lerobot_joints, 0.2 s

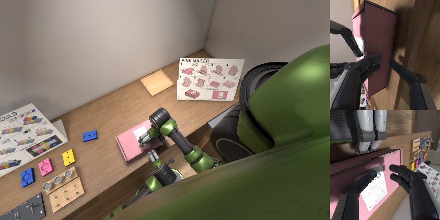R joints -13 -17 120 4 -103 -74, 348 -59 118, 3 69 -72, 3 72 69, 28, tips 0 -27 148, 12 18 147, -12 18 147. L joints -79 -13 103 -15 -87 79, 279 -67 56, 82 -1 -57, -57 0 -82, 17, tips 0 18 146, 12 -17 147, -12 -17 147. Torso joints 713. Base. Camera 88 -35 901, 42 -26 -87, -52 -85 0
{"right_j1.pos": -12.5, "right_j2.pos": -16.8, "right_j3.pos": 120.3, "right_j4.pos": 3.9, "right_j5.pos": -102.5, "right_j6.pos": -74.0, "right_grip.pos": 22, "right_thumb_x.pos": 0.0, "right_thumb_y.pos": -27.0, "right_thumb_z.pos": 147.7, "right_index_x.pos": 11.5, "right_index_y.pos": 17.7, "right_index_z.pos": 146.5, "right_middle_x.pos": -11.5, "right_middle_y.pos": 18.0, "right_middle_z.pos": 146.9, "left_j1.pos": -79.0, "left_j2.pos": -13.5, "left_j3.pos": 103.1, "left_j4.pos": -14.7, "left_j5.pos": -86.7, "left_j6.pos": 79.0, "left_grip.pos": 14, "left_thumb_x.pos": 0.0, "left_thumb_y.pos": 17.7, "left_thumb_z.pos": 145.9, "left_index_x.pos": 11.5, "left_index_y.pos": -16.5, "left_index_z.pos": 146.6, "left_middle_x.pos": -11.5, "left_middle_y.pos": -16.8, "left_middle_z.pos": 147.2, "t1.pos": 712.7, "forward.pos": 0.0, "left.pos": 0.0, "turn_left.pos": 0.0}

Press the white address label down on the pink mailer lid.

{"right_j1.pos": -11.4, "right_j2.pos": -16.9, "right_j3.pos": 121.6, "right_j4.pos": 3.9, "right_j5.pos": -103.8, "right_j6.pos": -75.1, "right_grip.pos": 25, "right_thumb_x.pos": 0.0, "right_thumb_y.pos": -29.0, "right_thumb_z.pos": 145.7, "right_index_x.pos": 11.5, "right_index_y.pos": 27.7, "right_index_z.pos": 146.5, "right_middle_x.pos": -11.5, "right_middle_y.pos": 28.0, "right_middle_z.pos": 146.9, "left_j1.pos": -79.4, "left_j2.pos": -14.5, "left_j3.pos": 105.2, "left_j4.pos": -14.7, "left_j5.pos": -87.8, "left_j6.pos": 79.0, "left_grip.pos": 20, "left_thumb_x.pos": 0.0, "left_thumb_y.pos": 25.7, "left_thumb_z.pos": 145.9, "left_index_x.pos": 11.5, "left_index_y.pos": -24.5, "left_index_z.pos": 146.6, "left_middle_x.pos": -11.5, "left_middle_y.pos": -23.8, "left_middle_z.pos": 147.2, "t1.pos": 712.9, "forward.pos": 0.1, "left.pos": 0.0, "turn_left.pos": 0.0}
